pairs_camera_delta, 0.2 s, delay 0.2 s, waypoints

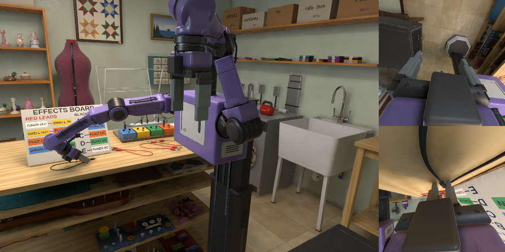R -549 178 1320, 41 50 76, -81 -18 56, 21. L -2 -35 551, -3 96 26, -51 -24 83, 94. Base. Camera 1413, 3 -96 -26

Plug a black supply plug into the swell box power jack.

R: position x=-1 y=+1 z=+0 rotation rx=-0.1 ry=+0.0 rz=+0.1 grip=-21 | L: position x=+0 y=+0 z=+0 rotation rx=+0.0 ry=+0.0 rz=-0.1 | base forward=+1 left=+0 turn_left=+0.0
